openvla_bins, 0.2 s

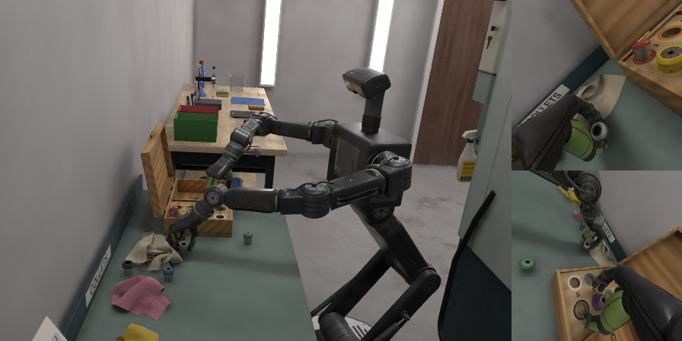R -129 88 1669, -7 94 34, -67 21 -71, 50, tips 15 15 124, 24 79 126, 7 80 125, -10 40 66, -22 39 60. L -236 244 1485, -7 94 35, 100 9 -2, 24, tips 14 -22 124, 24 -61 125, 6 -61 125, -10 -42 56, -22 -41 51. Base. Camera 792, 7 -94 -35

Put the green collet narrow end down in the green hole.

159 138 117 128 128 128 133 128 128 128 128 128 128 128 128 128 128 128 128 128 128 128 128 128 128 128 128 128 25 128 128 128 128 128 128 128 128 128 128 128 128 128 128 128 128 128 128
